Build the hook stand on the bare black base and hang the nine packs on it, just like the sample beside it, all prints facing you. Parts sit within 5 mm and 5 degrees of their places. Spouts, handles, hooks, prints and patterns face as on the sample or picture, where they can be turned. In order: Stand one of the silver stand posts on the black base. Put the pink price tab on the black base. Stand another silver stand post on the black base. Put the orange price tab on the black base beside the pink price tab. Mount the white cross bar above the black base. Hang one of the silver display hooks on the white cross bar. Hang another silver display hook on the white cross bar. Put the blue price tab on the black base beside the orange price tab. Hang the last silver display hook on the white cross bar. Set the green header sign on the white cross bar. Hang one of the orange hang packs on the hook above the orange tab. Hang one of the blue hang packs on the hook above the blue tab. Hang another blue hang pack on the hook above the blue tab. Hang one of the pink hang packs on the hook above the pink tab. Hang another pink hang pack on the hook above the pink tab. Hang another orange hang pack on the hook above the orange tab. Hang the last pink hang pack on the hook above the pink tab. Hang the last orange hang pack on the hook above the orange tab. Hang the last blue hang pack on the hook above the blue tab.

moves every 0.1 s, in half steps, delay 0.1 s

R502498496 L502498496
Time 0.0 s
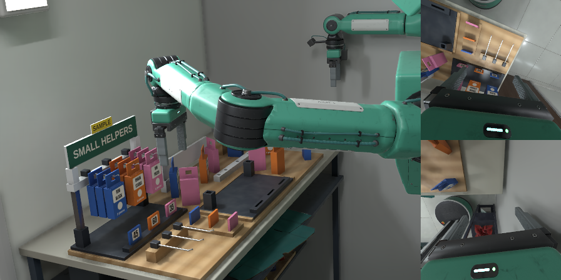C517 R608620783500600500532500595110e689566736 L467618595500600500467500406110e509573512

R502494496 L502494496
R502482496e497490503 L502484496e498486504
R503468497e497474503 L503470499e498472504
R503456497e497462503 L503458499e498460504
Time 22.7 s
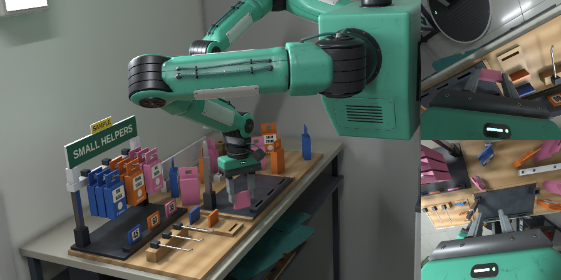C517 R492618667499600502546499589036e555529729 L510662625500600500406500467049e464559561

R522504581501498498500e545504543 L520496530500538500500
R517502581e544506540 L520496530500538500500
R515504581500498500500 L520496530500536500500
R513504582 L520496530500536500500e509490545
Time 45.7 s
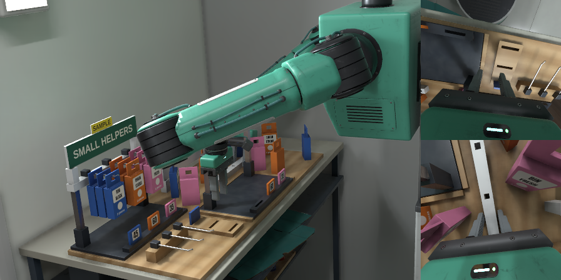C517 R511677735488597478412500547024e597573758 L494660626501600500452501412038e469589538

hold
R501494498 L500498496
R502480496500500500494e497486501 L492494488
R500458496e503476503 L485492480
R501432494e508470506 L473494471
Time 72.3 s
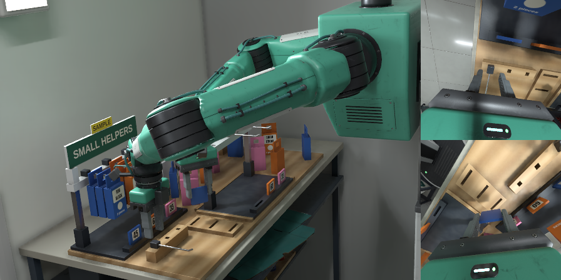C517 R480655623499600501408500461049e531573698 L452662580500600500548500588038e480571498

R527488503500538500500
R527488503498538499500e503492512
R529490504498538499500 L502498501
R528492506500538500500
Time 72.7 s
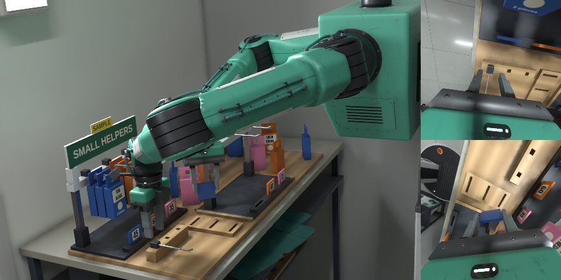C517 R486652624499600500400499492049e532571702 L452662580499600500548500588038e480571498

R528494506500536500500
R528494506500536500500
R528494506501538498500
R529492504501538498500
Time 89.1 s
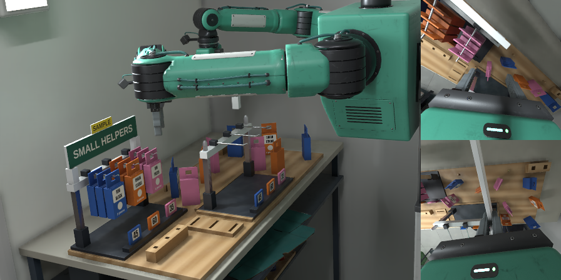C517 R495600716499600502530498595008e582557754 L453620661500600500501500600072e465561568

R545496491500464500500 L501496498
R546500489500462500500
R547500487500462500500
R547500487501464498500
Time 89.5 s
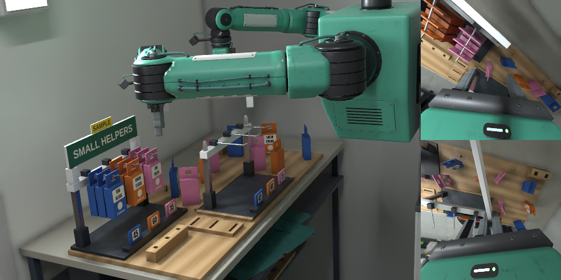C517 R505600714499600502502498600008e590558757 L453620661500600500501500600072e465561568

R548500486501464498500
R545500482500464500500
R544500480500464500500e525500508
R542500474500462500500e519498506
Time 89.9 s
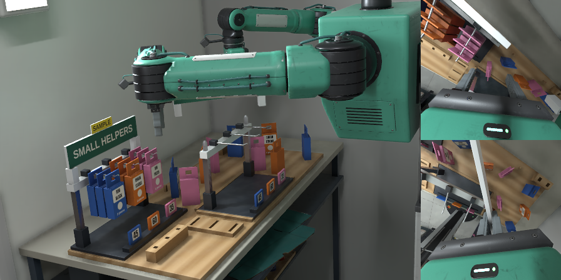C517 R515601712499600502475498597008e596558759 L453620661500600500501500600072e465561568

R536502467500462500500e511502505
R525504461500464500500e498506499
R512502457500464500500e483502495
R496500455500464500500
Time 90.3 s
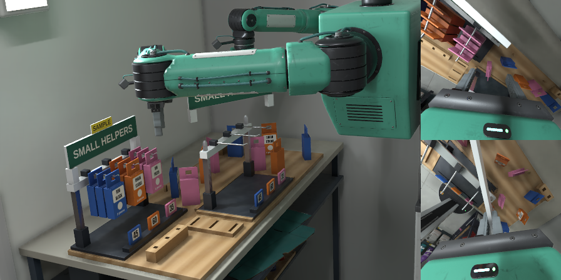C517 R521601706499600502452498588008e597559759 L453620661500600500501500600072e465560568

R485500454500464500500
R477500457500462500500
R473500460500462500500
R469500465500464500500
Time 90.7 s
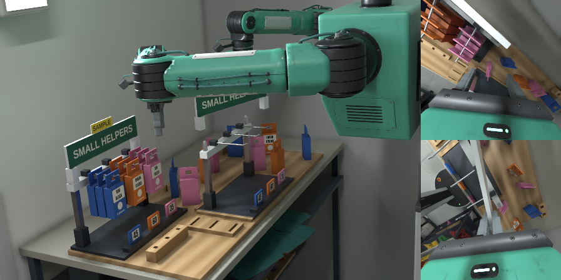C517 R519602697499600502430498571008e590559757 L453620661500600500501500600072e465561568

R466500468499466502500
R467498471499472502500
R473498476500480500500
R485498485500488500500
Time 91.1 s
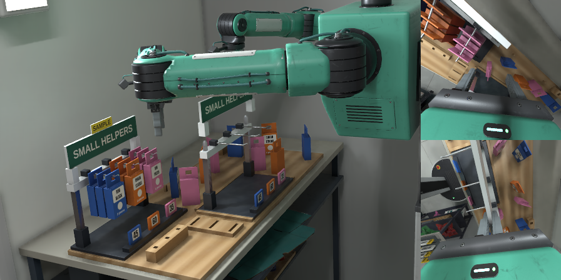C517 R511602690499600502413499550008e578559752 L453620661500600500501500600072e465560568

hold
hold
hold
R503498497
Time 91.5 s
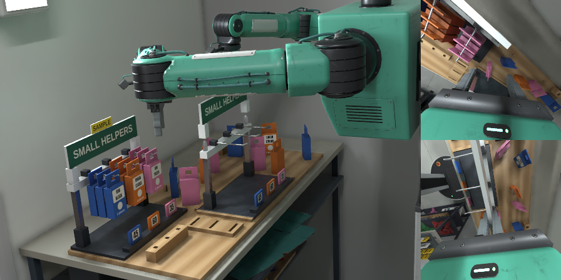C517 R509602689499600502412499547008e577560751 L453620661500600500501500600072e465560568

R502500496
R502510496
R503520497497500501500
R503528499e504510502
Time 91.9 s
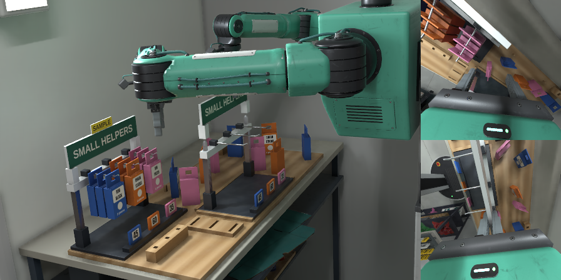C517 R509604688499600501412499547008e578561752 L453620661500600500501500600072e465560568

R503532499
R501532498
R501530498
R503518499
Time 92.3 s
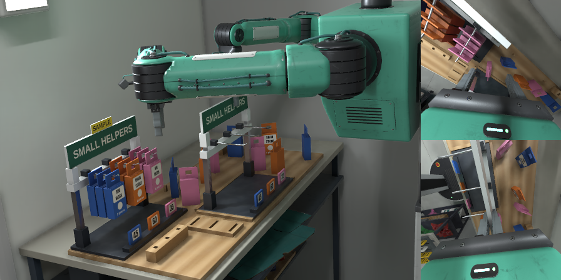C517 R509611689499600501412499547008e578563752 L453620661500600500501500600072e465561568

hold
R503500497
hold
R501502498500500500522
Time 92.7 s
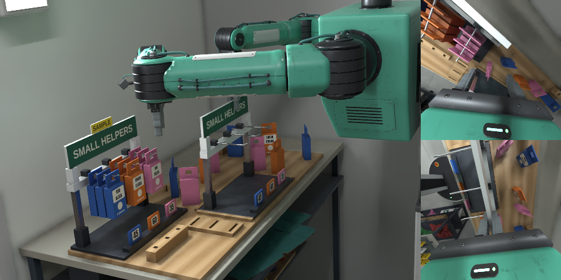C517 R509613689499600501412499547008e579564752 L453620661500600500501500600072e465561568

hold
hold
hold
R503494497
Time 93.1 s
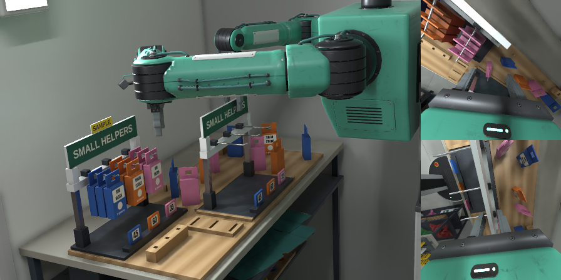C517 R509613689499600501412499547030e579564752 L453620661500600500501500600072e465561568

R503486497
R501474498
R501468498
R502468501
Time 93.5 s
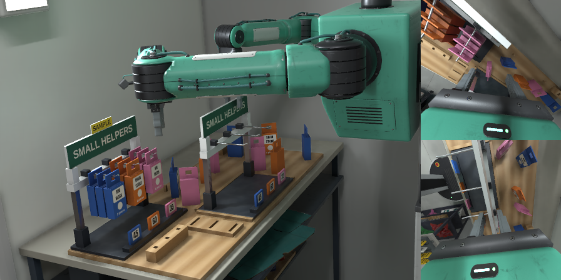C517 R509610689499600501412499547030e579563752 L453620661500600500501500600072e465561568

R511480515503496499500
R521498533504494500500
R531518555504490500500
R540532574506486501500
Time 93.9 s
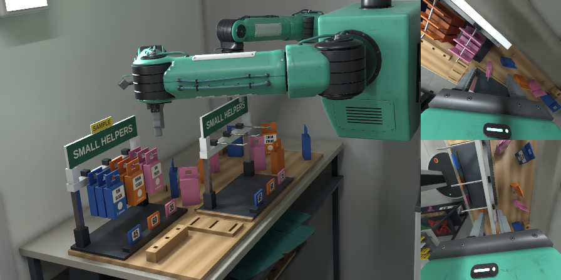C517 R513608695499600503410498543030e585562755 L453620661500600500501500600072e465561568

R545542582509482499500e575508528
R546544585509482499540
R545544587510482498540
R545546587510482498540
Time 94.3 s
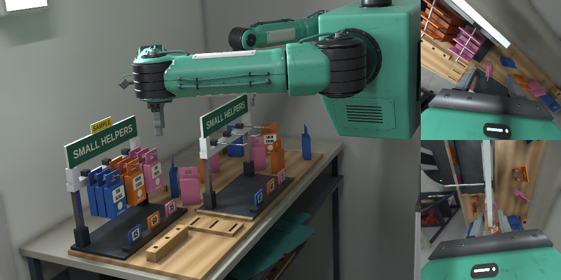C517 R522618714499600509405496530053e602564760 L453620661500600500501500600072e465561568

R545544589509482499519
R545546589509482499500
R541546587510482498500
R539548586510482498500e558504503
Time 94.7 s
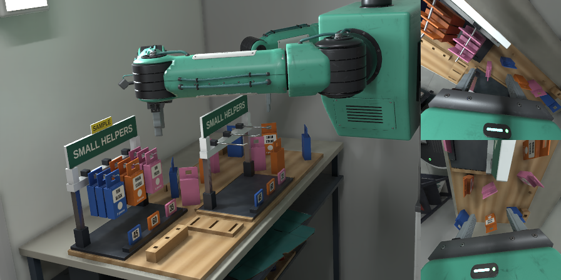C517 R531628734499599515401496517072e618567762 L453620661500600500501500600072e465561568

R537550586510482498500e548498501
R538550584510482498500e542504498
R535548580510484498500
R531544574508486497500
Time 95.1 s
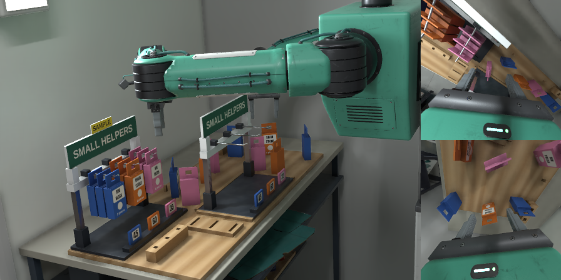C517 R538638750499598520400498505072e627567762 L453620661500600500501500600072e465561568

R524536556506488496500
R515524537505492498500
R508510517
hold
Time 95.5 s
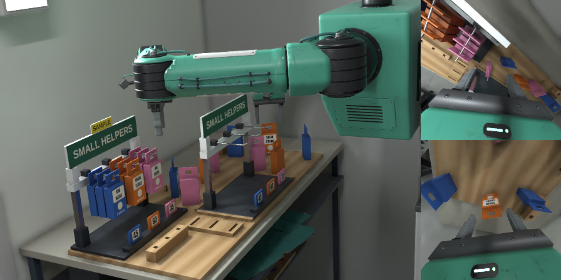C517 R542646762499597524400500497072e633569762 L453620662500600500501500600072e465561568

hold
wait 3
R500498496
R498496495
hold
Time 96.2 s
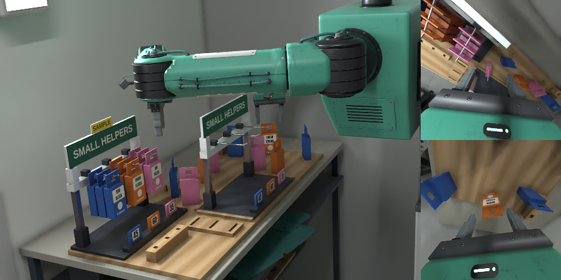C517 R542646762499597524400500497072e633569762 L453620662500600500501500600072e465561568

hold
hold
R502518505502498501500
R502540512
